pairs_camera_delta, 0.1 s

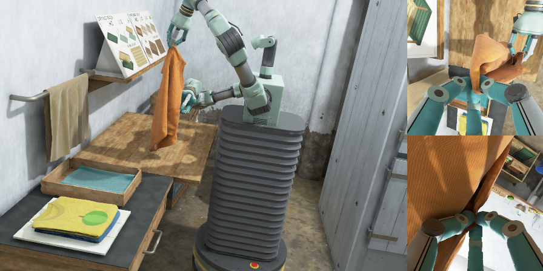R -108 -125 1793, -23 55 -81, 97 18 -15, 2, tips 0 -10 148, 7 5 148, -8 5 148. L -141 -406 1693, -42 76 49, 84 11 54, 0, tips 0 9 148, 5 -5 148, -4 -5 148. Base. Camera 1593, 11 -93 -35

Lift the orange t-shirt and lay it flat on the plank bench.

R: position x=+0 y=+0 z=+0 grip=-2 thumb thumb_x=+0 thumb_y=+3 thumb_z=-2 index index_x=-4 index_y=-3 index_z=-2 middle middle_x=+4 middle_y=-3 middle_z=-2 | L: position x=+0 y=+0 z=+0 grip=+42 thumb thumb_x=+0 thumb_y=-30 thumb_z=-21 index index_x=-33 index_y=+21 index_z=-32 middle middle_x=+34 middle_y=+21 middle_z=-33 | base forward=+0 left=+0 turn_left=+0.0
